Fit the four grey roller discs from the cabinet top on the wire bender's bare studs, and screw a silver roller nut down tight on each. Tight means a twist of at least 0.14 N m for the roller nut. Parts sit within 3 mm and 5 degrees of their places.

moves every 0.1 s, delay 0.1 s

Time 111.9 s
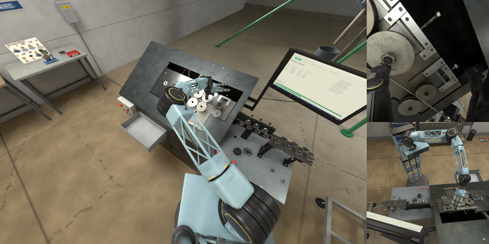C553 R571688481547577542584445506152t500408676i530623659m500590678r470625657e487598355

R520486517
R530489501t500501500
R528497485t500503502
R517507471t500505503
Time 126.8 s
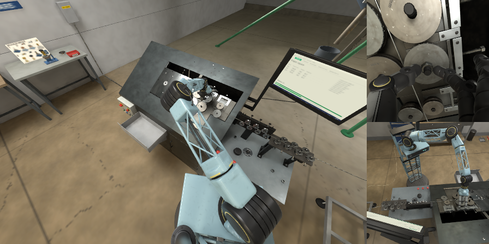C553 R555698483534584543572448547023t500475675i530598675m500521678r470598675e492591357

R494481492t500496500i500515490m500505500r500519488
R494481491t500499500i500514490r500515489
R496488494i500513490r500510492
Ri500510492r500506495
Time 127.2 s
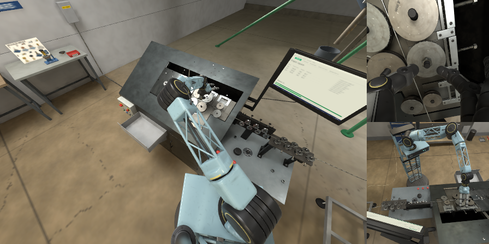C553 R553691480533584543572448546035t500470675i530614665m500528678r470618663e490585353

Rr500504497
hold
Rt500499501i500501499m500501501r500501499
Rt500491504m500509503
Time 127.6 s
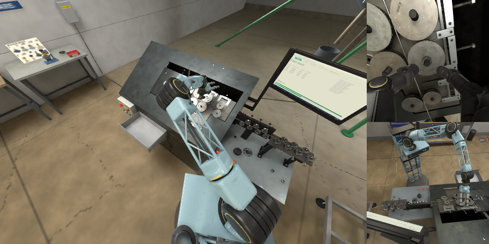C553 R552690479534584543572448547035t500470675i530624658m500528678r470625657e489584352

Rt500471507m500529506
Rt500451503m500545503r500503497
Rt500450498m500546498
Rt500462494m500535494
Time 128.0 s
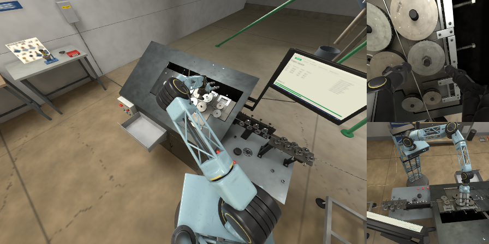C553 R552690479534584543572448547088t500445682i530624657m500556684r470622660e489584353

Rt500481494
Rt500491496
Rt500496498
R500498499t500499499m500499500r500502498
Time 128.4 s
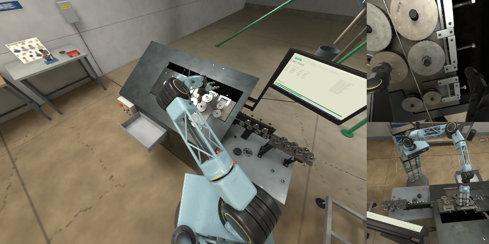C553 R552690479534584543572448547152t500410677i530624657m500590678r470622659e489584353

R500488492t500504500m500495500
R501479484499498499500t500508500m500492500
R509480471499494496500t500510500m500490500r500503497
R518489460498491494500t500510499m500490499e501463481
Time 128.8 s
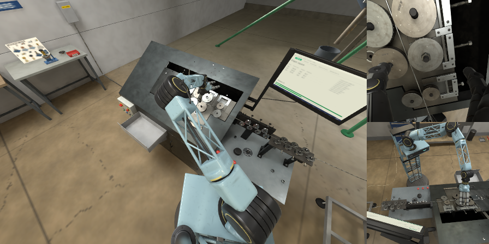C553 R553686476534584543571448548148t500413677i530624657m500585679r470621660e489579350

R526499456497488492500t500509499m500490499e509461484
R530507456497487491500t500507500m500490500
R532512456497487491500t500506500m500490500
R532514456497487491500t500506500m500489500
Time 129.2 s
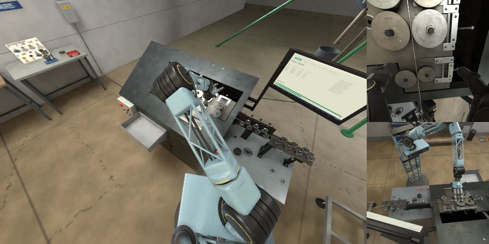C553 R563684458535581547555442560124t500424676i530624657m500571678r470621661e494561343

R532514457497488490500t500507499m500489500
R531515457497488490500t500508499m500489500
R531516458496487490500t500508499m500489500
R533516459496487491500t500508500m500488500
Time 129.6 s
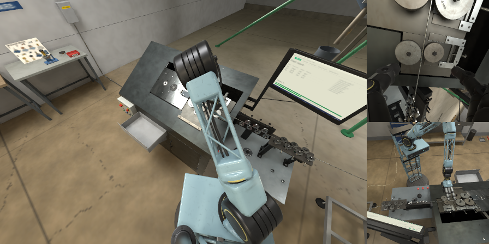C553 R577690440538577551532437571103t500432676i530624657m500558678r470621661e514546343

R533516459495488492500t500509500m500488495
R532516459495488492500t500509500m500488489
R532515459494488492500t500510500m500489485
R534515459493488493500t500509500m500490487
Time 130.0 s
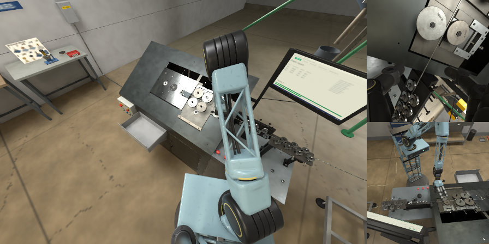C553 R591697422539575554508439579078t500441676i530624657m500542673r470621661e533541345

R536515460493488493500t500509498m500491493
R536515460493488494500t500510492m500497497
R535515461492487494500t500511487m500497499
R535514461492487494500t500511485m500497500
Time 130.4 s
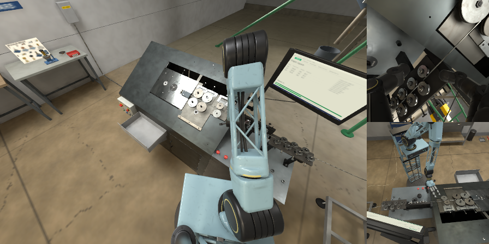C553 R606703405537576554486447584055t500453673i530624657m500531660r470621661e547542349

R536513461492487495500t500510489
R536513461491487496500t500509494
R537513461491487496500t500499504i500499501m500495498r500503497
R537513461491487496500t500495504i500501500m500499500r500504496e538510502
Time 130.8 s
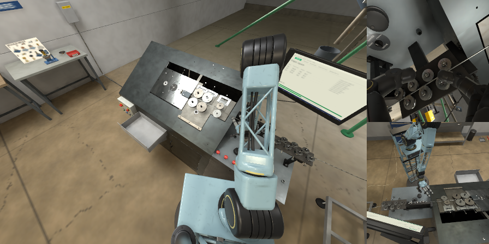C553 R622709388533579552464460584039t500466658i530624657m500528660r470621661e563544351

R537513461491487497500t500498499m500501500e539510501
R537513461491486497500t500503497e541510499
R538513462491486498500e542510496
R538513462491486498500
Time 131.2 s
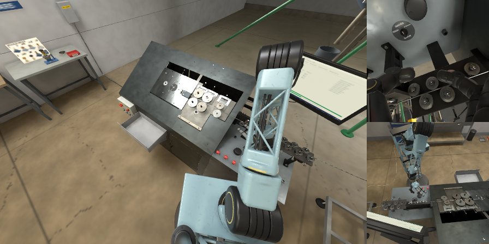C553 R638715371527584547445473579040t500465659i530624657m500528660r470620661e580549352

R537512462491486499500t500504499
R537512463491486499500t500505498i500499500m500493498r500503497
R538513462491485499500t500502500i500501499m500500501r500505496
R538513462491485500500i500503497m500501500
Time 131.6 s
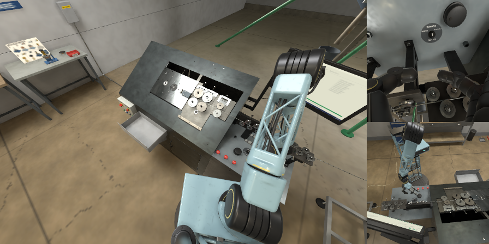C553 R654721355520589541428485568035t500469657i530623659m500527660r470620661e598554350

R537513463492485500500m500503501
R538513463492485500500r500504496e535519492
R537514463493484500500e533522494
R537515463493484500500
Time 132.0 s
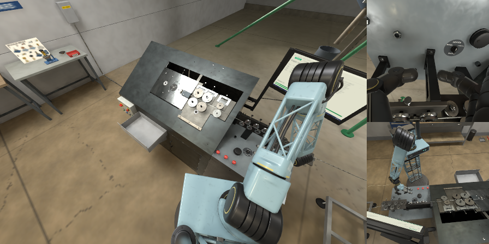C553 R671727339512593534414493550035t500469658i530622659m500527660r470623659e615561346

R537517463493484501500r500504496
R537517464494484501500
R536519465494484501500
R534521465495484501500
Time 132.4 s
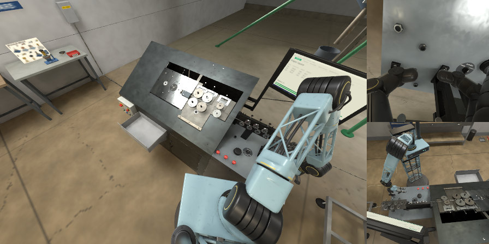C553 R687734323503596527404496527035t500470658i530622659m500528660r470622660e630573342

R531526469496485501500
R526531474496487500500
R517533484497490499500
R507533493499493499500
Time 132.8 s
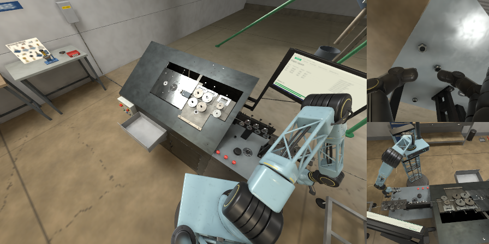C553 R700746309496598520400495504035t500469658i530622659m500528660r470622660e643589338

R501529498500496499500
R499523500500498499500
R499513502
R499504501500500499500
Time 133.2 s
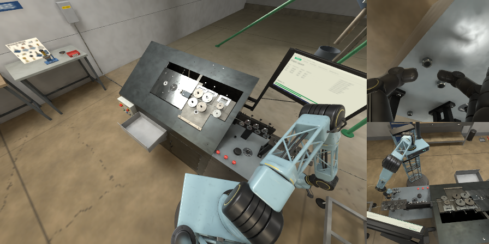C553 R702758307495598519400495496035t500469658i530622659m500528660r470622660e648600336

hold
hold
R500507501497503499500
R499515503494505499500
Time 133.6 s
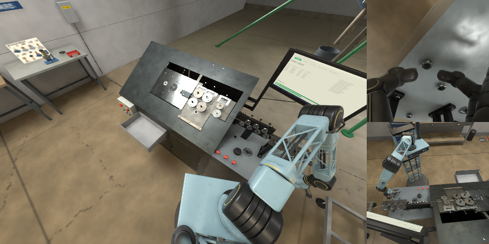C553 R702760308495598519400496496035t500469658i530622659m500528660r470622660e648600336

R498520504495504499500
R499521503497502499500
R500513501
R500504500
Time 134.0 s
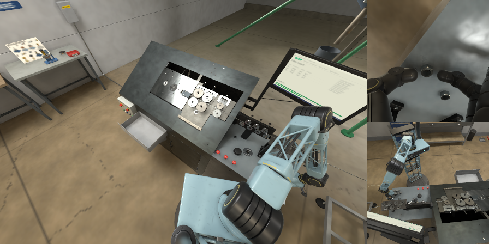C553 R702767309497599513400497502035t500469658i530622659m500528660r470622660e646607340

hold
hold
R500500500t500502500i500502498m500498500r500503497
Rt500506500m500495500
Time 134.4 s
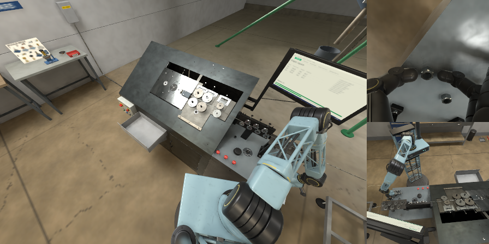C553 R702768309498599512400498502035t500470658i530622659m500528660r470622660e646608340

Rt500509500m500491500
Rt500511500i500503497m500490500
Rt500500499i500503497m500498499r500503497
Rt500500498i500500499m500496497r500500499
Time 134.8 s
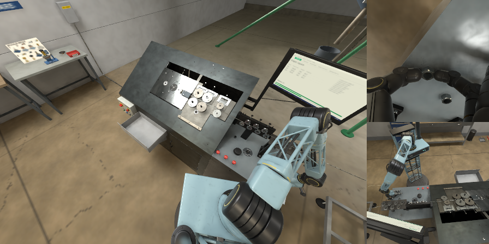C553 R702768309498599512400498502020t500477658i530621660m500521661r470621660e646608340

Rt500502497i500496503m500492495r500496503
Ri500494505r500494505
Rt500506498i500493505m500492497r500495504
Ri500493505r500496503
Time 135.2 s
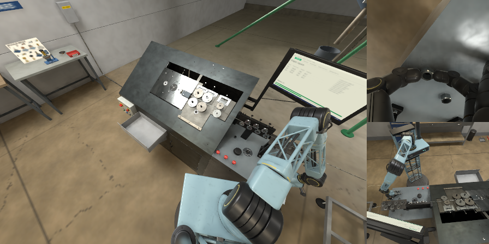C553 R702768309497599512400497502020t500476657i530616664m500519659r470613667e646608340

Rt500506498i500493505r500496502
Rt500506498i500492506m500492497r500497502
Rr500498501
R500498500r500495503
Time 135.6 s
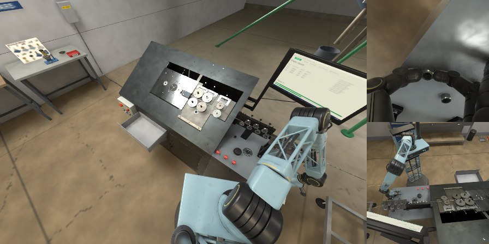C553 R702768309497599512400496502019t500477657i530615665m500519659r470609670e646608340

R500486499
R500471498
R498456499r500497502
R494449502501500499500
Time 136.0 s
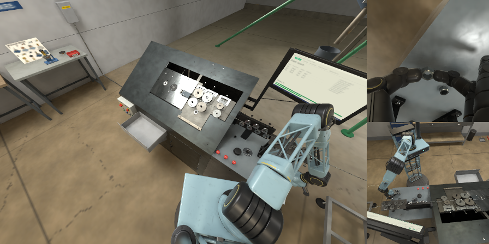C553 R702760308498599512400497502019t500477658i530608670m500519659r470604672e644603341

R483452513503500498500
R472459524505499498500
R464467532506499498500r500501499
R462474535507499497500
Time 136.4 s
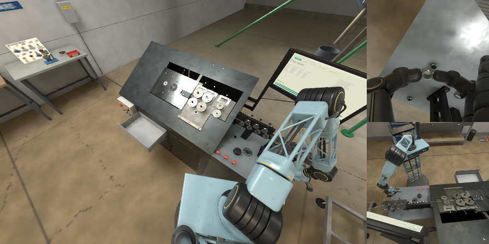C553 R693740315501598518400501501019t500477658i530608670m500519659r470602674e635583342

R461478537507499497500e469468508
R459480538508499497500r500498501e468472508
R459482538508498497500e468475508
R459483538508498497500
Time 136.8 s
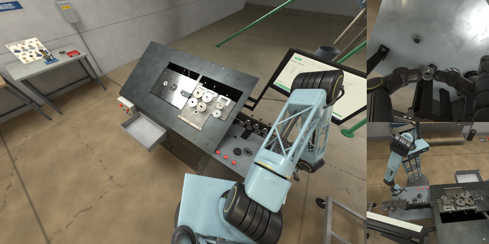C553 R676730331506596529400506501019t500477658i530608670m500519659r470602673e622568345

R460485539508499497500r500497501
R460486539508499496500
R459486540508498496500
R459486541508498496500r500497501
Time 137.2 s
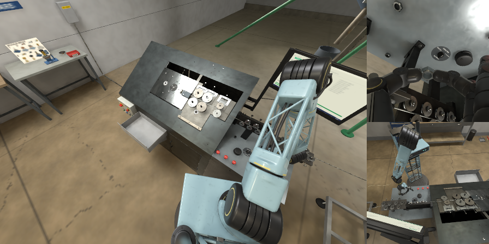C553 R658723348511591540401512500019t500477658i530608670m500519659r470598675e606559349

R461487541508498497500
R461488541507498497500r500497501
R461488541507499496500
R461487542507499496500
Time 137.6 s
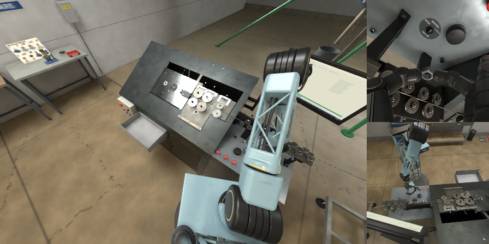C553 R640718366514586549402517499019t500477658i530608670m500519659r470595676e589554353

R461487542507498497500
R462488541506498497500
R462487542505498497500
R461487543505498497500
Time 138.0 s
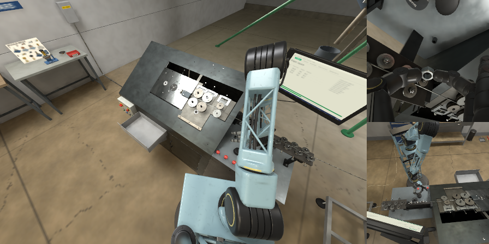C553 R623712384517580557403522498019t500477658i530608670m500519659r470595676e569551355

R462487543505499497500
R463487543505499498500
R462487543504498498500
R462487543503498498500
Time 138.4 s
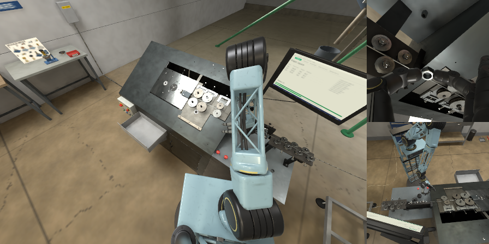C553 R607706403519575563403526498019t500477658i530608670m500519659r470595676e551548354

R463487543503498498500
R463488543
R463488543502499499500
R463487544502498499500
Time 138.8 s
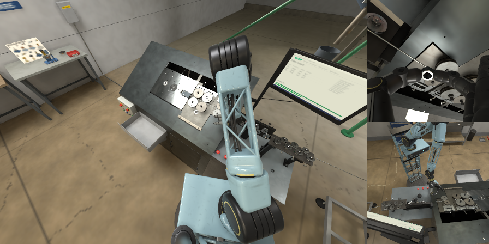C553 R590701422519573566404528496019t500477658i530608670m500519659r470595676e537546351

R463487543
R464487543500498500500
R464487544499498500500
R464487544499498501500
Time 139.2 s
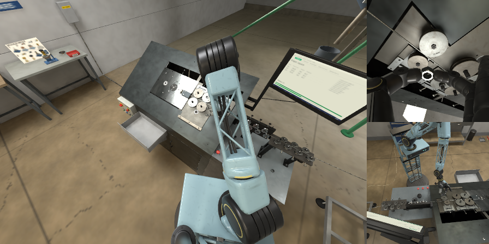C553 R574695441517572567404528494019t500477658i530608670m500519659r470595676e527546348

R463487544499498501500
R464487544499498501500
R464488544499498501500
R465489545498498500500
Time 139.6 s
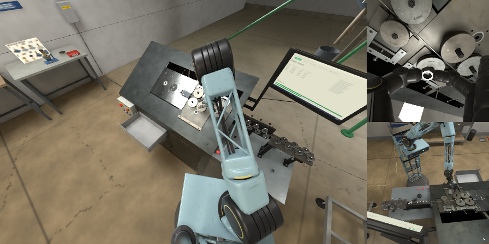C553 R557690460515574566404527491019t500477658i530608670m500519659r470595676e523547348

R465490546498498500500
R465491546498498500500
R466494545497499499500
R468498545495500497500
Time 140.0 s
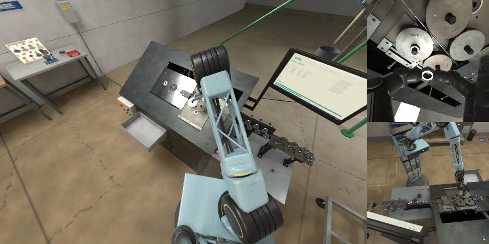C553 R542686480514576563405527487019t500477658i530608670m500519659r470595676e523553352

R475507540494501495500
R484514533493502493500
R493516522494502493500
R498514513495502494500
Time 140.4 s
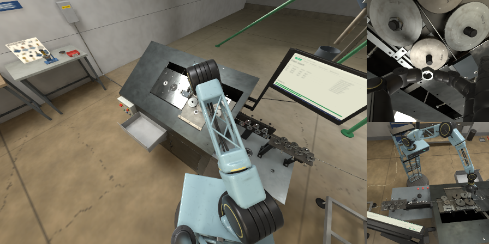C553 R532690496522581554407534486019t500477658i530608670m500519659r470595676e520568360

R501508505498501496500e490519506
hold
hold
hold
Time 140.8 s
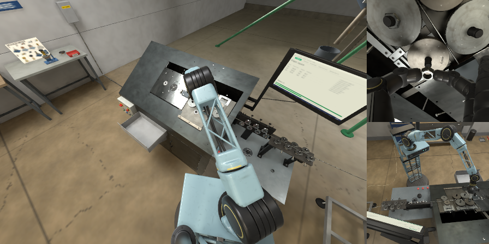C553 R532693498526582551409538486019t500477658i530608670m500519659r470595676e517577364

R502505501501501498500
R502509501502501496500
R501508501
R502504502
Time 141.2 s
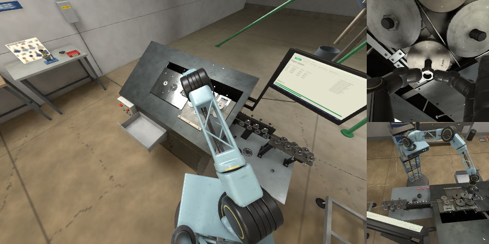C553 R533696498529580552410541488019t500477658i530608670m500519659r470595676e514579363

R503503501
R502504501500501500500
R501502501502506502500
R501502500505514507500
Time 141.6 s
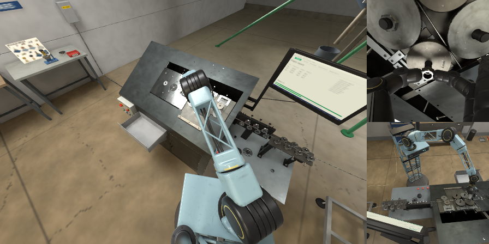C553 R533697499530580552409541490019t500478657i530608670m500519659r470595676e514581364

R501502501509526513500
R500501501513536517500
R500501501515541518500
R500501501515542519500
